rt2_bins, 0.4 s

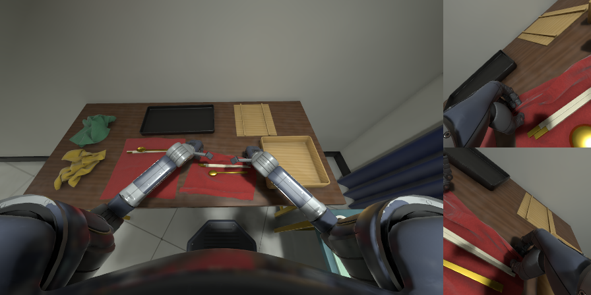R 444 -129 14, 2 4 -100, 100 -4 2, 10, tips 16 37 123, 21 60 124, 4 63 124, -13 58 122, -28 60 109. L 477 113 14, 1 -5 -100, -99 13 -2, 17, tips 16 -35 122, 21 -65 124, 4 -69 124, -12 -65 122, -27 -67 109. Base. Head 0 57. Camera 102 0 673, 54 0 -84, 0 -100 0

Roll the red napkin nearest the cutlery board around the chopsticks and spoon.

0 128 128 128 128 128 128 250 128 131 127 128 127 128 128 126 128 128 127 128 128 127 128 128 128 128 128 128 128 223 128 126 128 128 129 128 128 129 128 128 128 128 128 128 128 128 128 128 128 128
